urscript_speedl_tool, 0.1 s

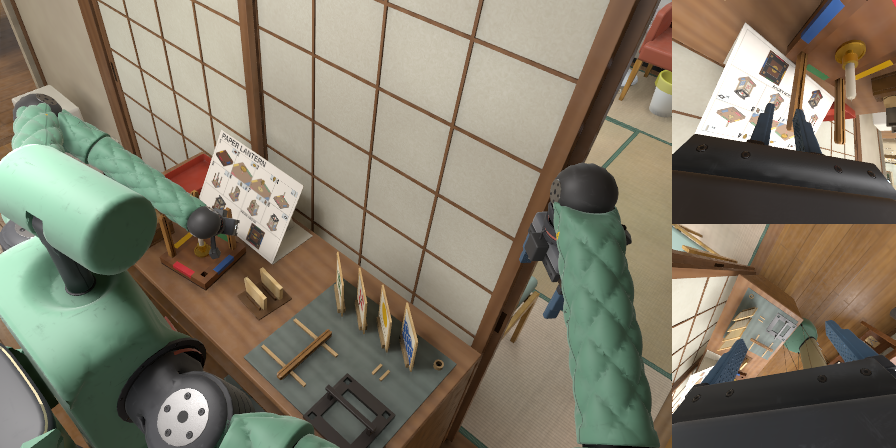R 374 712 571, 0 100 0, 9 0 -100, 110. L -287 1178 1140, 14 74 66, -98 0 20, 27. Camera 1392, 3 71 70, 100 -4 0

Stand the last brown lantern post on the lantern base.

speedl(in_tool([-0.003, 0.010, -0.002, 0.00, 0.00, 0.00]), a=5) # right
rq_move(0) # right
speedl(in_tool([0.097, -0.054, -0.043, -0.40, 0.32, -0.45]), a=5) # left
rq_move(192) # left
